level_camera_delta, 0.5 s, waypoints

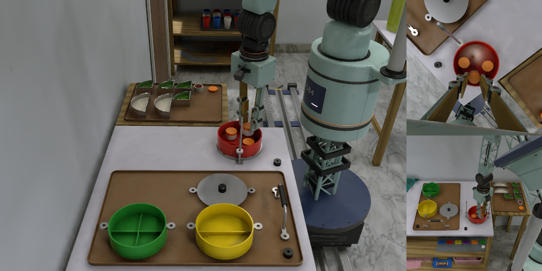R 154 779 1151, 1 100 1, -66 0 75, 37. Base. Camera 867, 0 59 81, 100 0 0

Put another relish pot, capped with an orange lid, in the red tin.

R500525501500500501490 B500500500
